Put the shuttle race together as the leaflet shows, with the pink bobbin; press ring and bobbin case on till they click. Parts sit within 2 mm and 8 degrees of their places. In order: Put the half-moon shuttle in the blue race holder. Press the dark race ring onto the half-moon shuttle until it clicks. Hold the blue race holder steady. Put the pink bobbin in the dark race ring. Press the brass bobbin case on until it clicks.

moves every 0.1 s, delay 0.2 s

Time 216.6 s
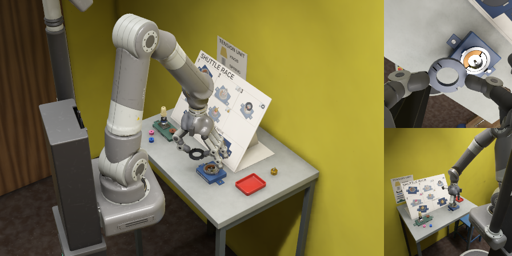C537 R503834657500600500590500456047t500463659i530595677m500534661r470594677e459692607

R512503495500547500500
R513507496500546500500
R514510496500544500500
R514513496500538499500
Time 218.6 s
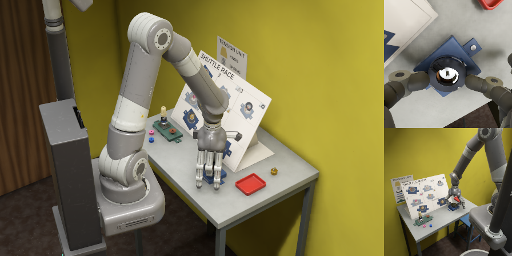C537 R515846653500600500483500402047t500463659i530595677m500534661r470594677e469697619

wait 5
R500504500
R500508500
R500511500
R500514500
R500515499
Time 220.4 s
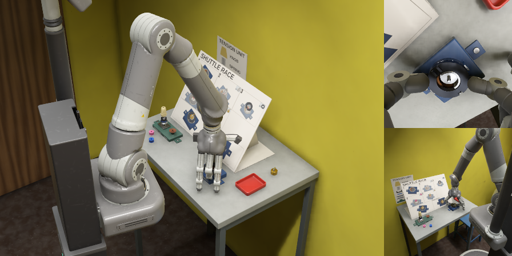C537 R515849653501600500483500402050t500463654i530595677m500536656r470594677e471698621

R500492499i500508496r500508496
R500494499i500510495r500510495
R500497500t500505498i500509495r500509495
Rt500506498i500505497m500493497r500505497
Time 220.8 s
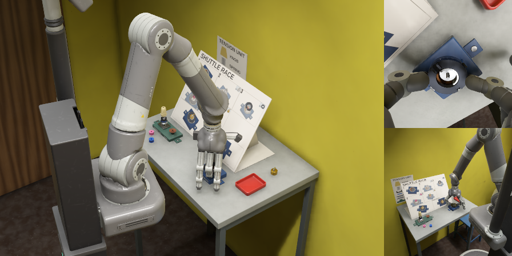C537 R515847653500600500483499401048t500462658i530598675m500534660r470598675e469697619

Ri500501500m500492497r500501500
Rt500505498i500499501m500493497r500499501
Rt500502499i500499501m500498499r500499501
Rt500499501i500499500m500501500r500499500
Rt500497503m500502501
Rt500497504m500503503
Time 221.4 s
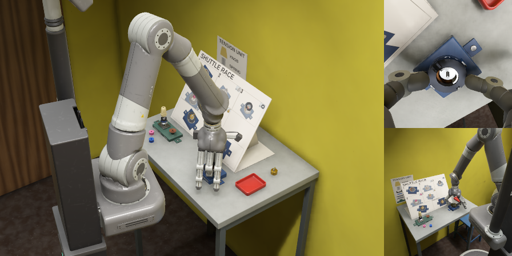C537 R515847653500600500483500402048t500462659i530606671m500534661r470606671e469697619

Rt500499502i500507496m500504504r500507496
Rt500500501i500513492r500513492
Ri500514490m500501501r500514490
R500499500i500512491r500512491
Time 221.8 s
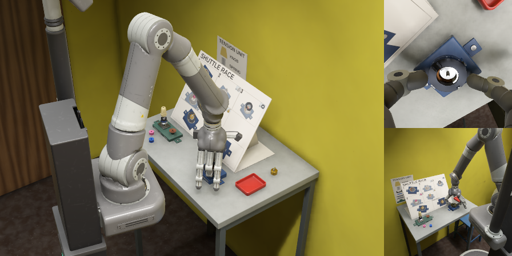C537 R515846653500600500483500402054t500460662i530608669m500537664r470608669e469697619

R499492500i500508493r500505495
R497485502t500503497i500506495m500495496r500507493
R487481507t500512496m500487496
R476481515
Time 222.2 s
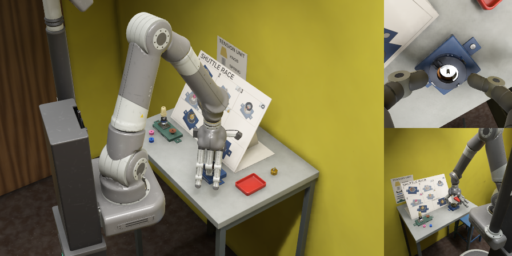C537 R515844653500600500483500402054t500460662i530623659m500538664r470619662e468696618

R466485522500499500500t500509497m500490498
R460488527500496500500m500494499
R458491530500492500500t500502500m500495500
R459494532500488501500t500503501m500499500
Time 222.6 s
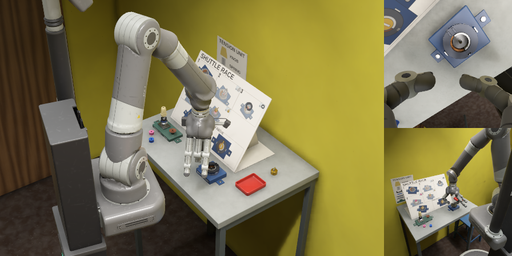C537 R503836661500600500484500401030t500471658i530624657m500525660r470619662e460693613

R460497534500485501500t500505500i500499501m500498499r500504496
R462498536500484501500t500502500i500500499m500499500r500506495
R464500538500483501500t500500499m500497499
R466502540501483500500t500502499i500498501m500494498r500503497
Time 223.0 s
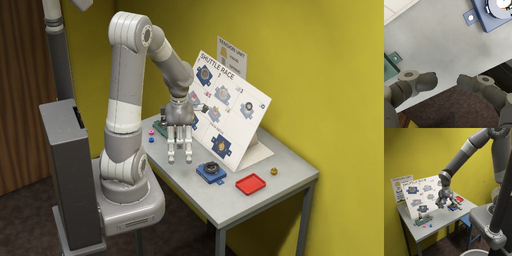C537 R485834676500600499503499400024t500475658i530624658m500522660r470619662e455693614

R468503542501484500500t500500499i500503497m500499500r500503497
R470505543501486501500t500503499i500503497m500497499r500499500
R474508543501490501500t500501501i500506494m500503502r500502498
R477511542501494500500t500501501i500503497
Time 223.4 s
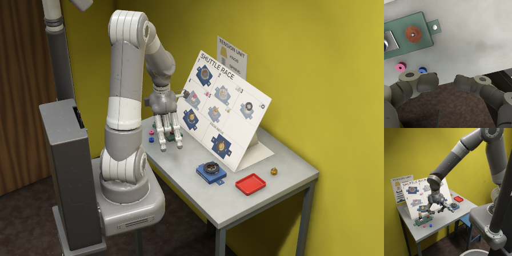C537 R471835695500600499528499404019t500475657i530619662m500518659r470623658e453696625

R481513536i500506495m500503501
R486515528m500501500r500501499
R492515517501500501500
R497512508
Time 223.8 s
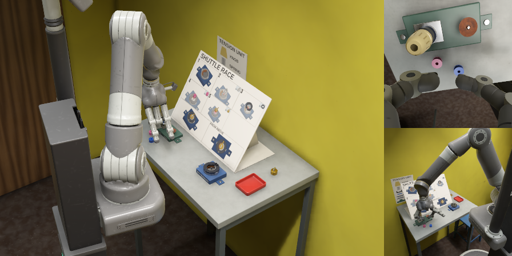C537 R461840712500600499536499407021t500476658i530620662m500521660r470624657e452703639

R499507502
hold
hold
hold
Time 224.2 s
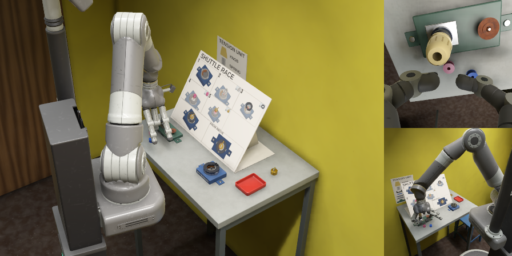C537 R460844716500600500536500407021t500476658i530624657m500521660r470624657e452707645

R500506499500496500500
R500512498500492500500
R500514498500493500500
R500512499500495500500
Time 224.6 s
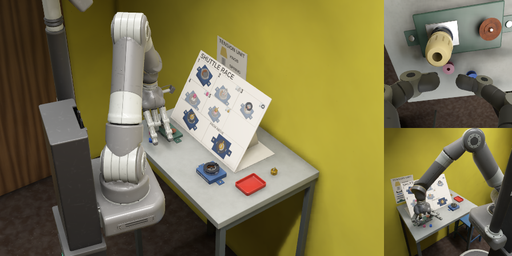C537 R460846716500600500540500408021t500476658i530624657m500521660r470624657e452707645

R500511499
R500509500
R500506500
R500503500
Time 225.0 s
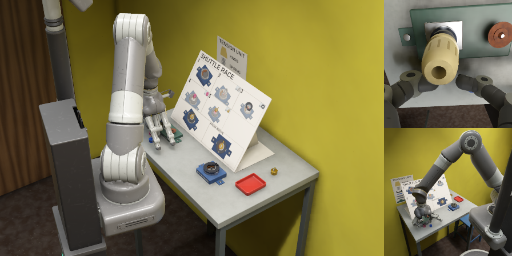C537 R460852715500600499545500411021t500476658i530624657m500521660r470624657e453710648

hold
hold
Rt500505500m500496500
Rm500495500
Rt500505500m500495500
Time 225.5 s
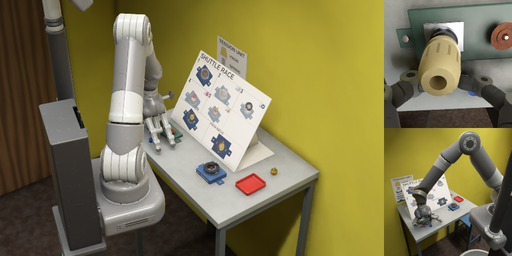C537 R460853715500600500545500411021t500476658i530624657m500521660r470624657e453711649

Rt500504500m500495500
Rt500499500m500499500
Rt500500499i500499501m500497498r500498502
Rt500501498i500495504m500495497r500494505
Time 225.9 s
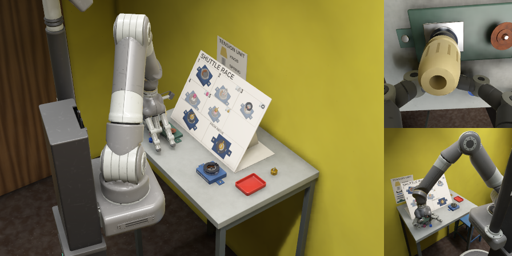C537 R460853715500600500545500411012t500481658i530624657m500517661r470624657e453711649

R500495500i500492507r500493506
R501489498t500503498i500492507m500495498r500492506
R505487493i500492506r500492506
R511487485r500492506
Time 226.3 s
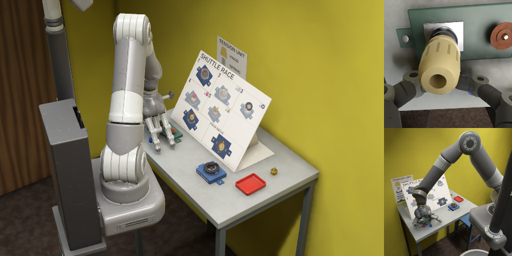C537 R460852715500600500545500411012t500480658i530620661m500516660r470620661e453710649

R518485475i500495503r500492505
R525483466500501500500i500494504r500492505
R530484460500502500500i500493504r500492505
R533486458500503500500i500493504r500494504
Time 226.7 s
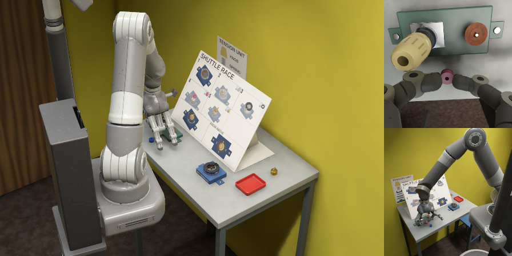C537 R464846709500600500545500411012t500480658i530612667m500516660r470611667e454705641

R534488459499503500500r500494504
R536490460499503500500i500495503
R538492460499503500500
R538493460499503500500
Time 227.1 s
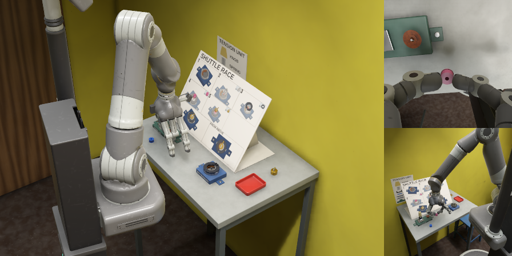C537 R478840690500600501542501409012t500480658i530604671m500516660r470603672e457698626

R539495461499503500500
R539497462499503499500
R540500464499504499500
R539504465500503500500
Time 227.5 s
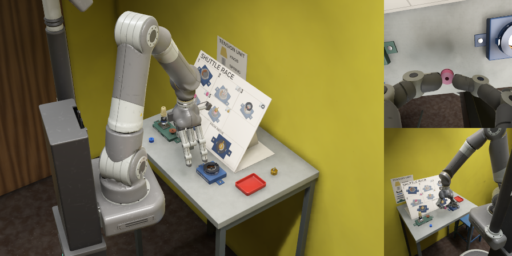C537 R494837672499600501538501407012t500480658i530601674m500516660r470600674e460694616

R534509471500503500500
R527513477499503499500
R516514487499502499500
R507513495
